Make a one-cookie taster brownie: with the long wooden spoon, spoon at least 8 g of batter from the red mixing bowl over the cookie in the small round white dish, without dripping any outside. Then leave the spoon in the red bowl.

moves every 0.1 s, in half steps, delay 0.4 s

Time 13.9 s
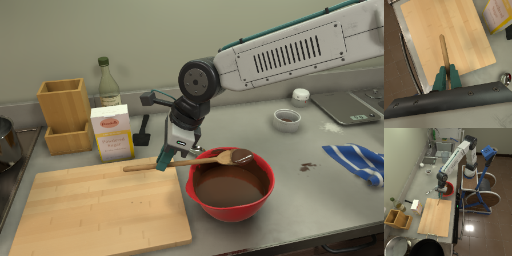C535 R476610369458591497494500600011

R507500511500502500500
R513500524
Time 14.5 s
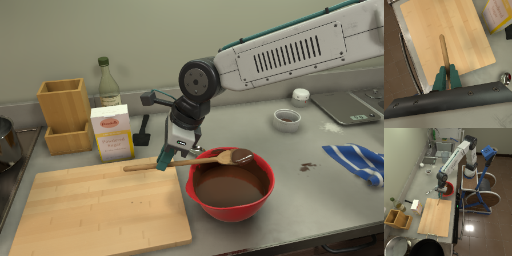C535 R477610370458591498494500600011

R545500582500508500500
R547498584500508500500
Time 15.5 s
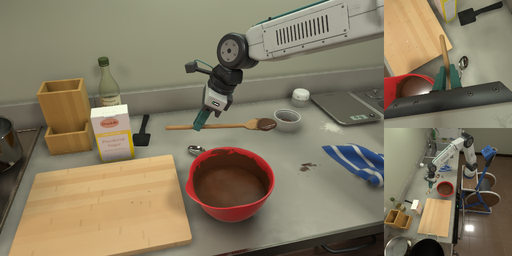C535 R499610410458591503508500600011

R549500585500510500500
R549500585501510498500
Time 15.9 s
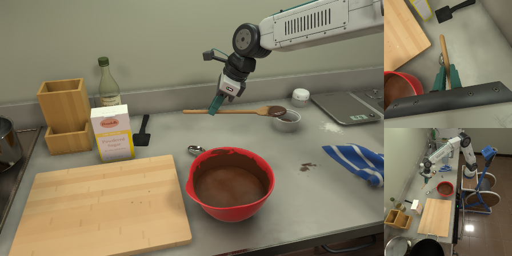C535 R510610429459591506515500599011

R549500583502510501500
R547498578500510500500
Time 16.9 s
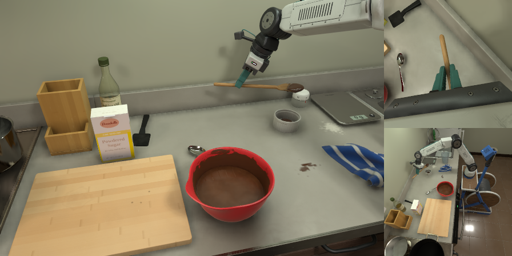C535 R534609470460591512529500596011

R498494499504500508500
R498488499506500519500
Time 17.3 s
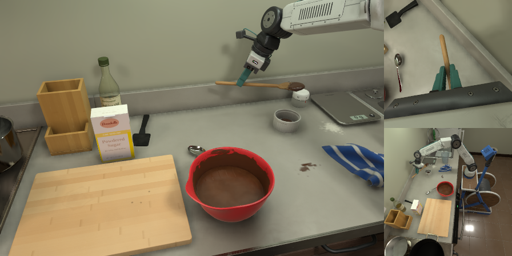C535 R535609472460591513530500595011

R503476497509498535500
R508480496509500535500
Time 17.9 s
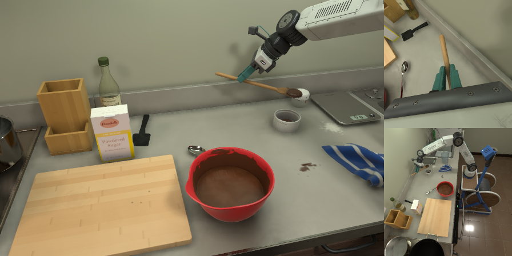C535 R535605472438576519529500596011

R527462490511500536500
R531454490511500536500
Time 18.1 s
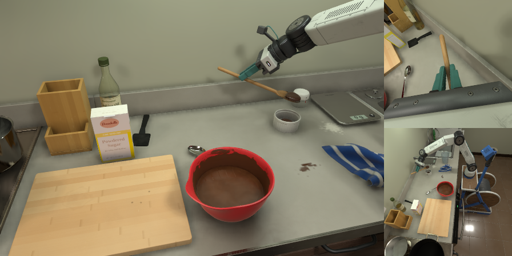C535 R536602472428566522530500596011

R535454491511500534500
R536454489511500534500
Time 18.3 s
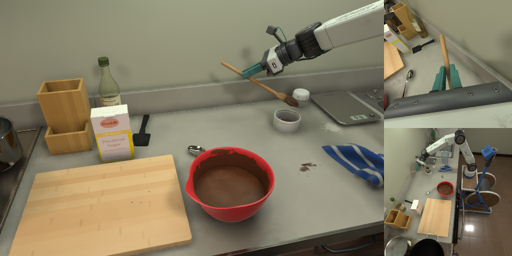C535 R538600471420555525530499595011

R538458488509500535500
R543460487509500535500
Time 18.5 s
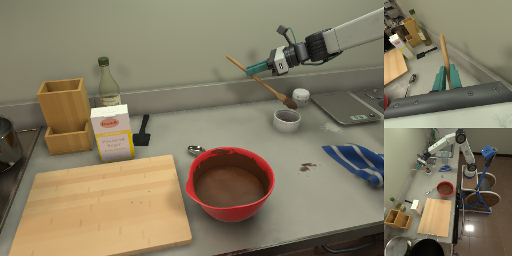C535 R541596470414543527530499595011

R545464486511498534500
R546466484511498534500
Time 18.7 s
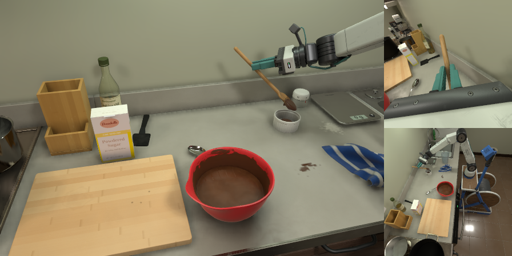C535 R545590469409530529530499595011

R548470485509500535500
R548474485511500536500
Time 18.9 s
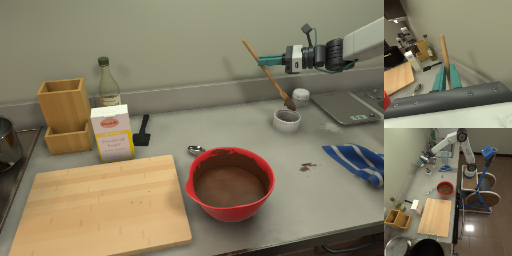C535 R549586468406516530531500595011

R548478485511500534500
R548482485510500533500
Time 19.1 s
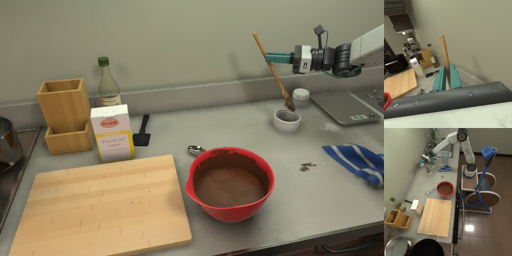C535 R554581466405502530530499595011

R545486486509500529500
R534490489507498522500
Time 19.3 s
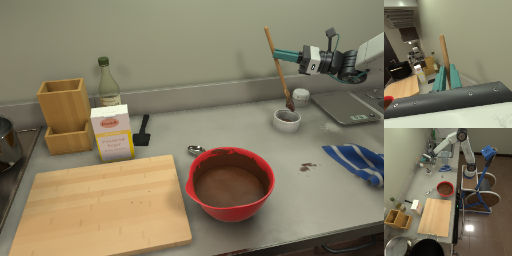C535 R559578464405488530530500595011

R517494493504498512500
R504500499501500504500
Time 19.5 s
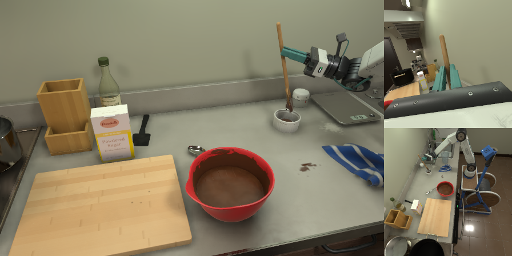C535 R565576463408475529531500595011

hold
hold
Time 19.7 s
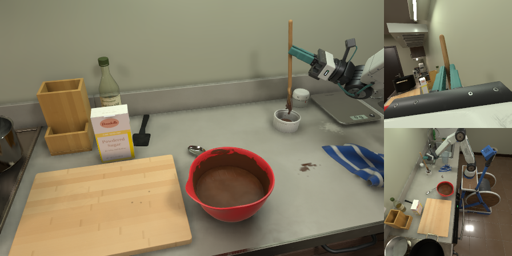C535 R570574461411463529531500595011

hold
hold
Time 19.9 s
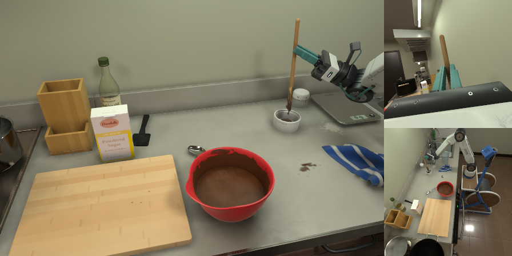C535 R572573460413458527530500595011

hold
hold
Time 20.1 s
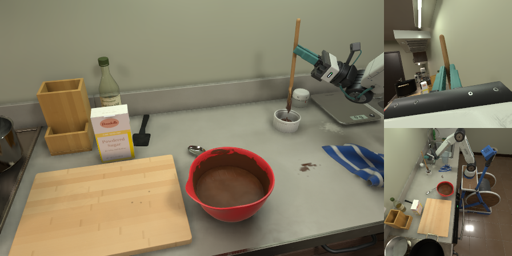C535 R572573460414458527530500595011

hold
hold
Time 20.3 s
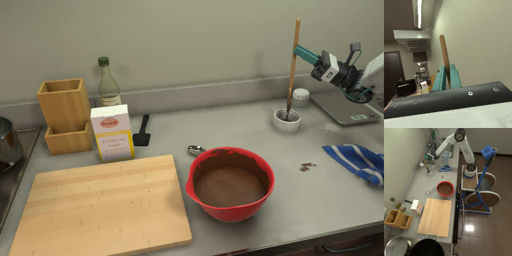C535 R572573460414458528530500595011

hold
hold
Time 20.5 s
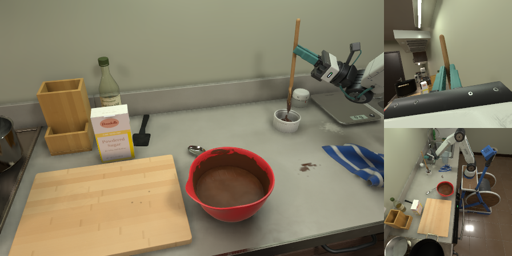C535 R572573460414458528530500595011

hold
hold
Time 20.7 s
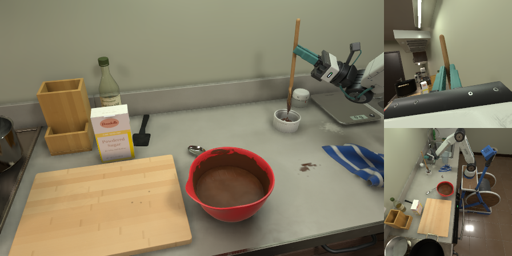C535 R572573460414458528530500595011

hold
hold
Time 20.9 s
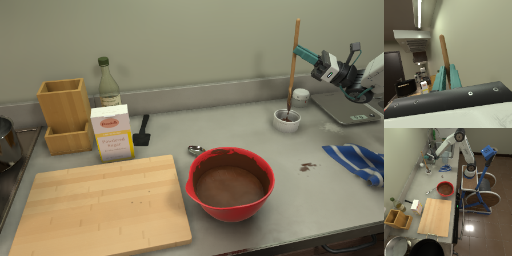C535 R572573460414458528530500595011

hold
R489502502498500493500
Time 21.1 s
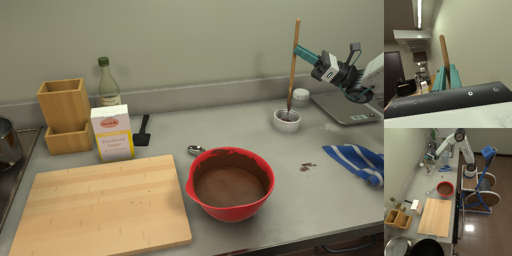C535 R572573460414458528530500595011

R474504508496500486500
R462506512493500478500
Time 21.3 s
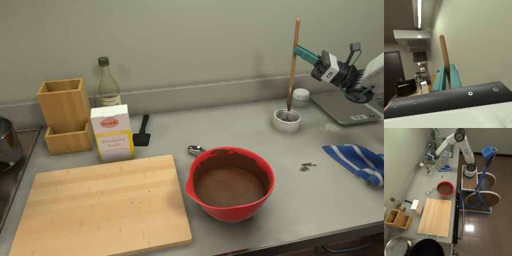C535 R572573460414458528530500595011

R453512513491500471500
R449514514490500467500
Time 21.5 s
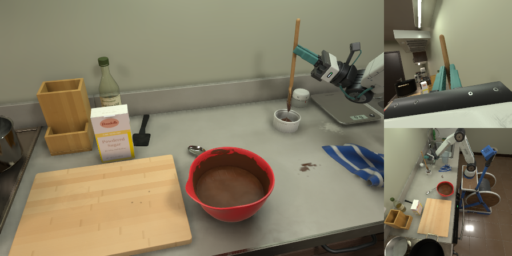C535 R572573460414458528530500595011

R450518516489500466500
R452522515489500466500
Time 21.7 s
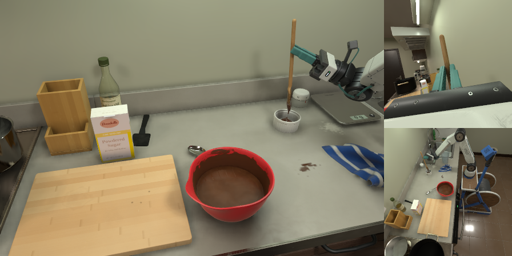C535 R570574461411463528530500595011

R452526515490500467500
R455528514490500467500
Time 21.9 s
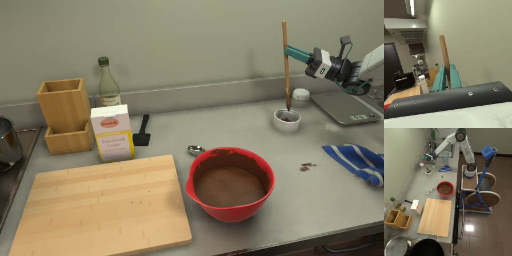C535 R564575463408474529530500595011

R456530512490500467500
R457532513490500467500
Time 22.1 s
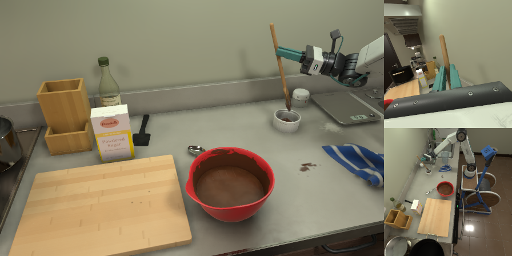C535 R559577465405487530530500595011

R459536513489500466500
R463538510489500466500
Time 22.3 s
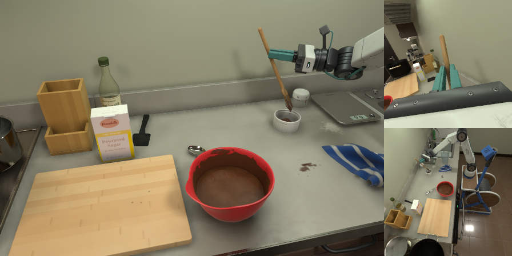C535 R553580466405500530530500595011

R464540511490500467500
R469540510490500467500
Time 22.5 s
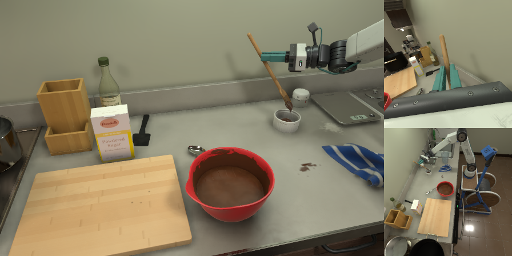C535 R548584468405513529529500596011

R472536507490500467500
R476530507490500467500
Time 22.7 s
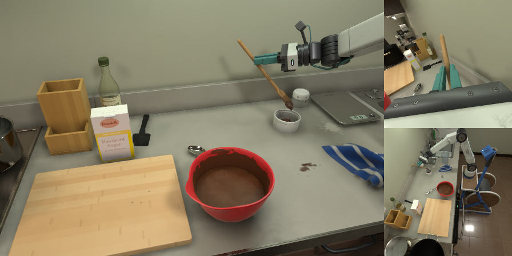C535 R544588469408527528529500596011

R481526506490500469500
R485524505490500467500
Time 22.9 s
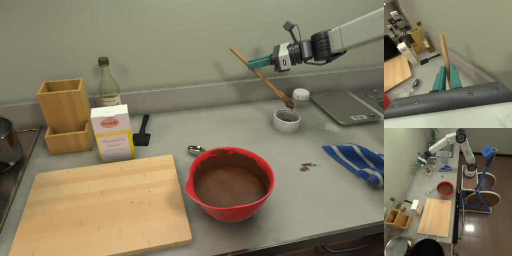C535 R540592471412539527529500596011

R487526502490500467500
R491524501490500467500
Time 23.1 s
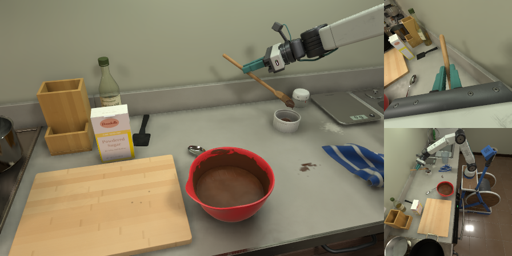C535 R536596472418551525529500596011

R495526502490500467500
R497526501490502467500
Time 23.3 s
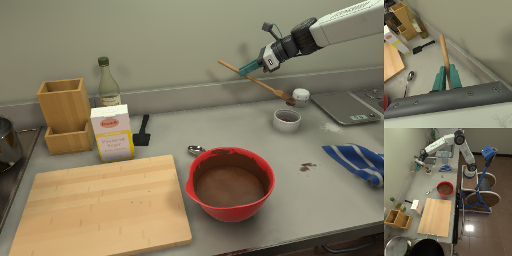C535 R534599472425562523529500596011

R500526500490502469500
R503520499492500474500
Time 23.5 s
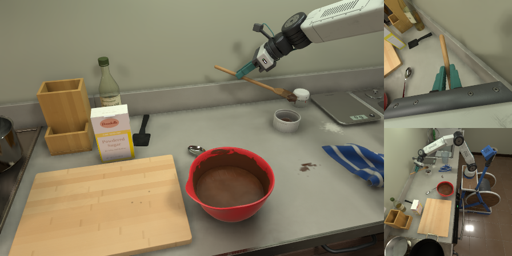C535 R533602473433572520529500596011

R503516499494500481500
R503506499497500490500
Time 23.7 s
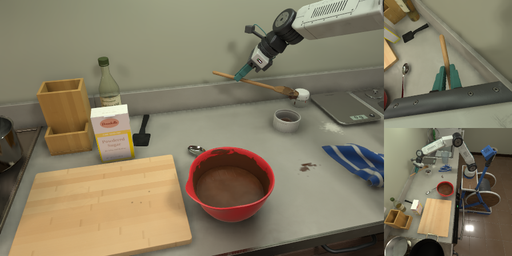C535 R532605473443580517529500596011

hold
hold
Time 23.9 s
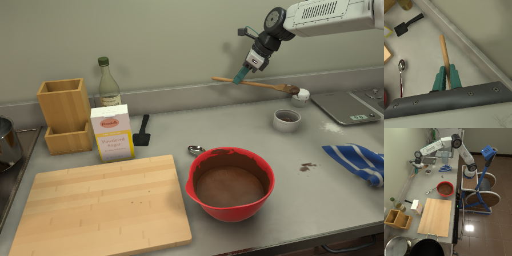C535 R532608473453587515530500595011

hold
hold
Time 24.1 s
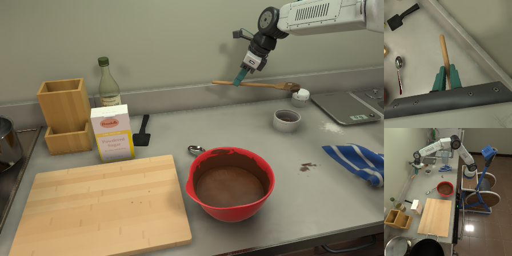C535 R532610473460591513530500595011

hold
hold
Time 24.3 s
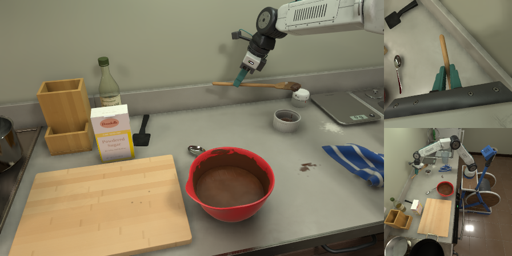C535 R532610473461591512530500595011

hold
hold
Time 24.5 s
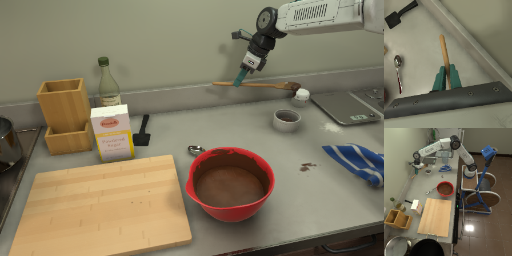C535 R532610473461591512530500595011

hold
hold
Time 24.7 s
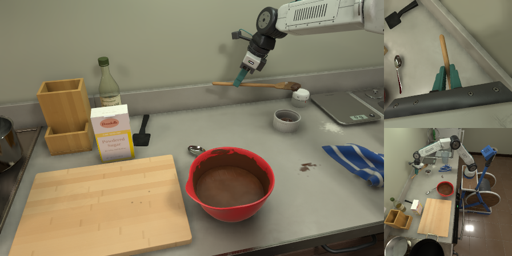C535 R532610473461591512530500595011

hold
hold
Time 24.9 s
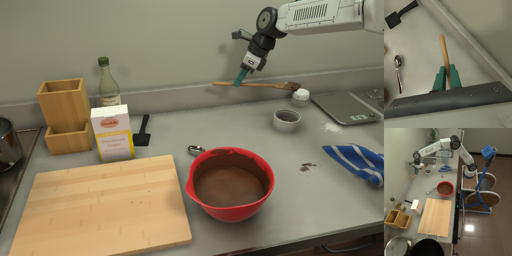C535 R532610473461591512530500595011

hold
hold
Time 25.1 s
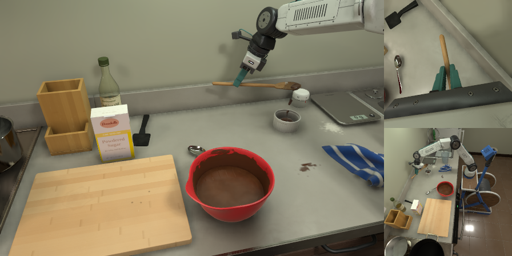C535 R532610473461591512530500595011

hold
hold
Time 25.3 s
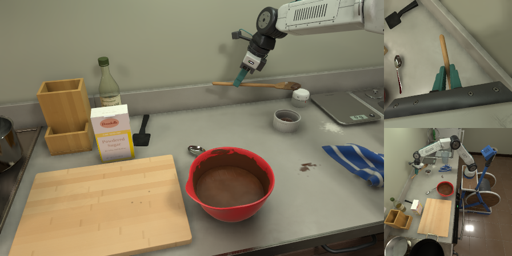C535 R532610473461591512530500595011

hold
hold
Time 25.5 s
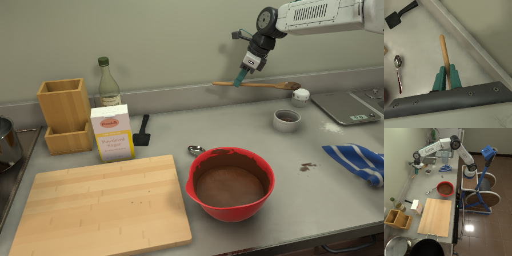C535 R532610473461591512530500595011

hold
hold
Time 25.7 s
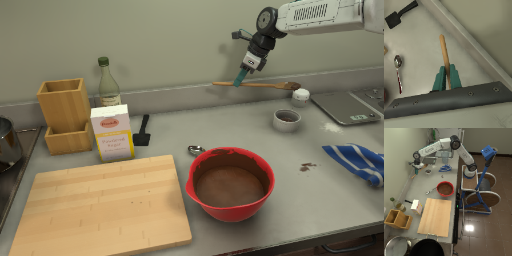C535 R532610473461591512530500595011

hold
hold
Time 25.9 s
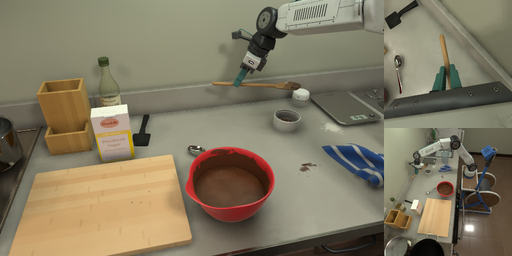C535 R532610473461591512530500595011

hold
hold
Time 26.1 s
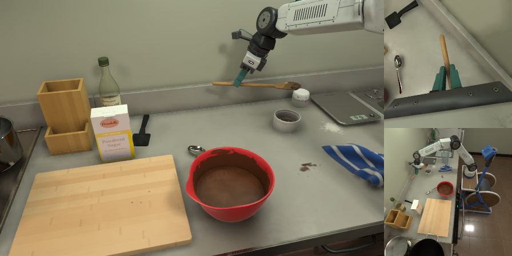C535 R532610473461591512530500595011

R493500489
R487500476500498500500
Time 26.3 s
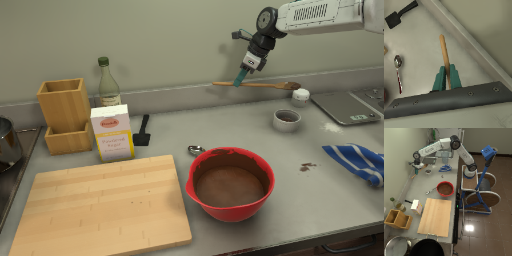C535 R532610473461591512530500595011

R478498460500496500500
R470500447498494499500
